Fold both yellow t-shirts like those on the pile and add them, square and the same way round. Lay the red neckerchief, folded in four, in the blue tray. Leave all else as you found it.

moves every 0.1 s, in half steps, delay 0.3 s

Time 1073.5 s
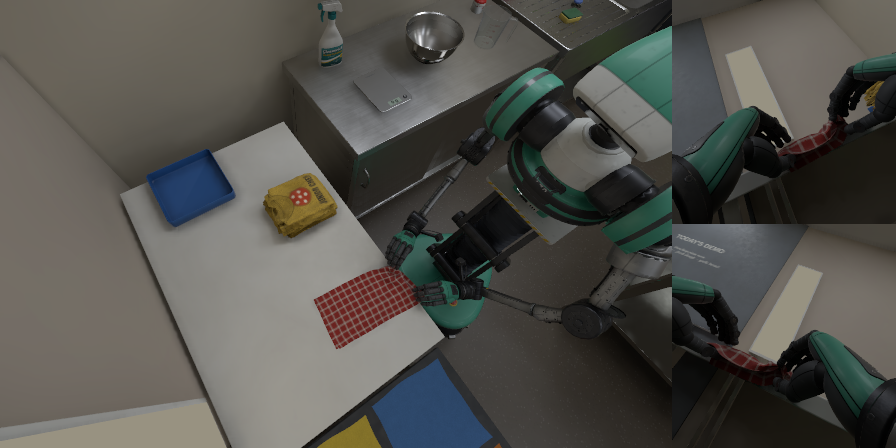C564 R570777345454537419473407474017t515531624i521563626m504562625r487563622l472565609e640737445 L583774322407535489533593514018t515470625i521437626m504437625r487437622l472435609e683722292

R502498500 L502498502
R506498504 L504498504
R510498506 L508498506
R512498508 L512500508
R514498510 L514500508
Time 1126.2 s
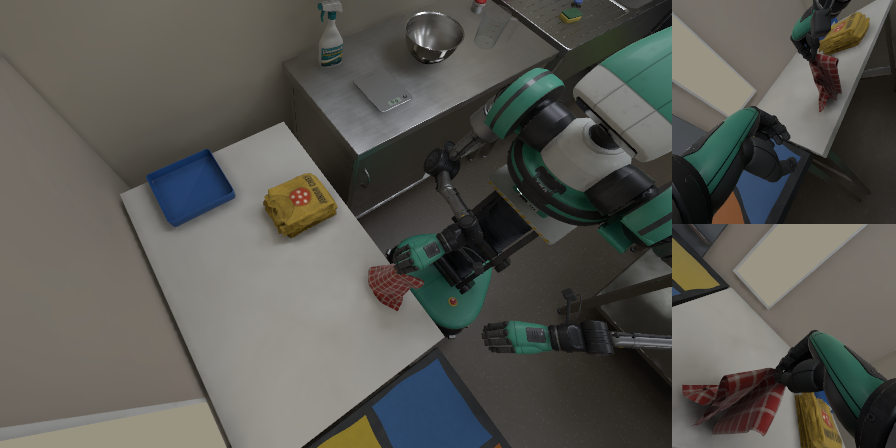C564 R561730326452588495425456451000t515540625i519552626m504548626r487547622l472549609e604731421 L620729282474597502596526490029t515475624i521432626m504431625r487431622l473430609e736665274

R486464494498500504500
R486466494498500504500
R488470496e482488493
R490476498498500502500e478484497
R492480498e476484501
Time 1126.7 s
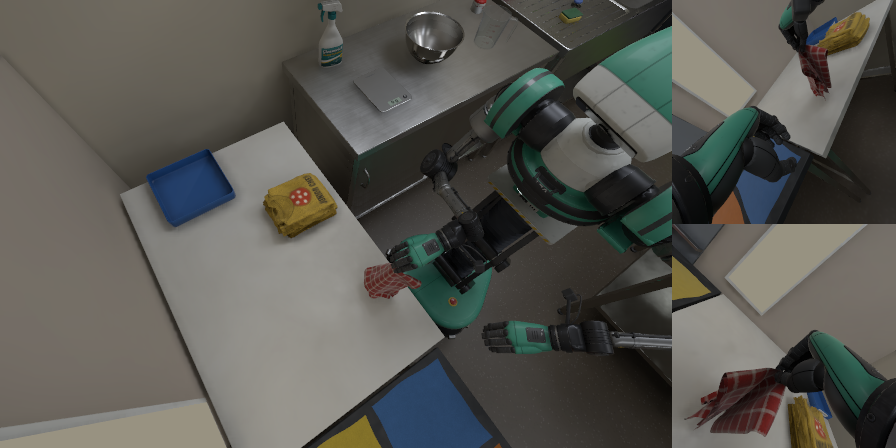C564 R556720324450586493426453452000t515540625i519552626m504548626r487547622l472549609e599728417 L620729282474597502596526490029t515475624i521432626m504431625r487431622l473430609e736665274

R494484498498500502500e480486501
R496490500e486492500
R498494500
hold
hold
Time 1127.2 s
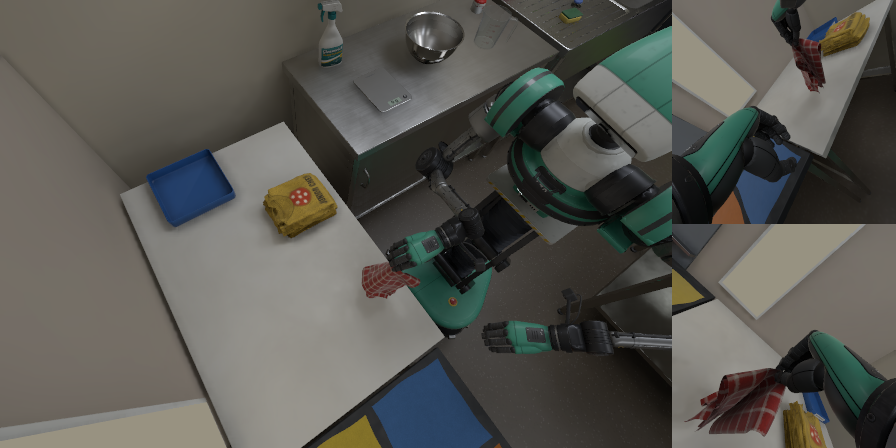C564 R554715323448585492427451452000t515540625i519552626m504548626r487547622l472549609e594724416 L620729282474597502596526490029t515475624i521432626m504431625r487431622l473430609e736665274

hold
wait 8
B503498503
B508494509
B515489517
B522485524
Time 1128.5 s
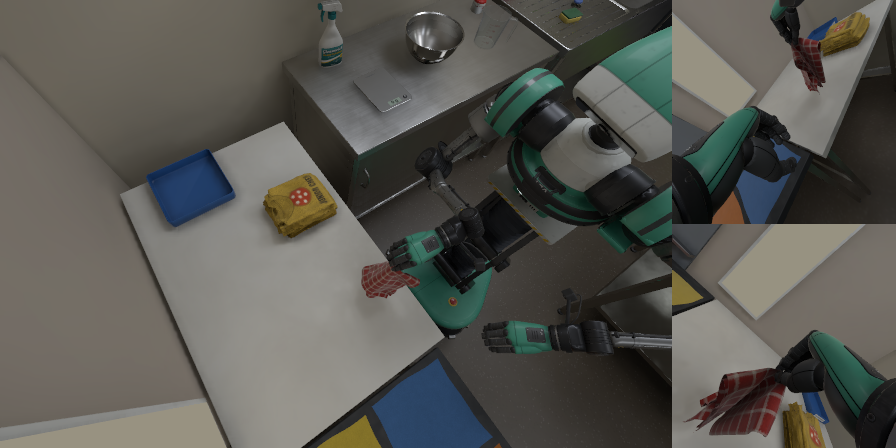C564 R554715323448585492427451452000t515540625i519552626m504548626r487547622l472549609e594724416 L620729282474597502596526490029t515475624i521432626m504431625r487431622l473430609e736665275

B529481531
B535478536
B539475541
B541473545
B543472547
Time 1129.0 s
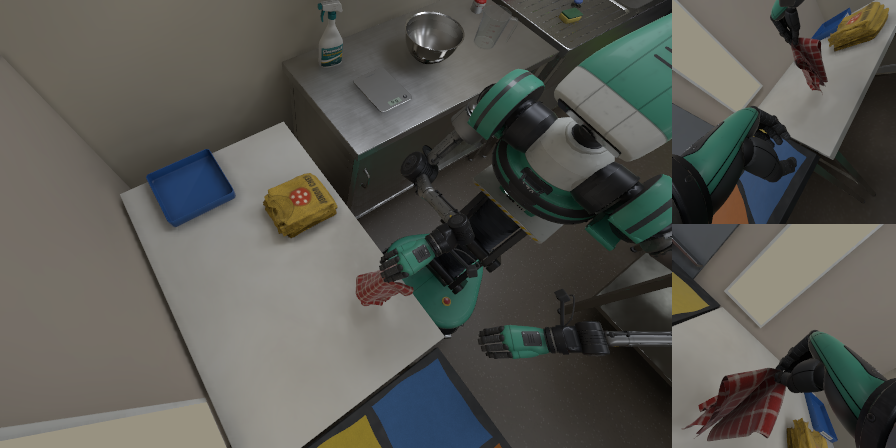C564 R546715314449585488431451446000t515540625i519552626m504548626r487547622l472549609e581724411 L615729279474597500597526498029t515475624i521432626m504431625r487431622l473430609e733665279

B544472547
B544472546
B542473544
B538476541
B533479536
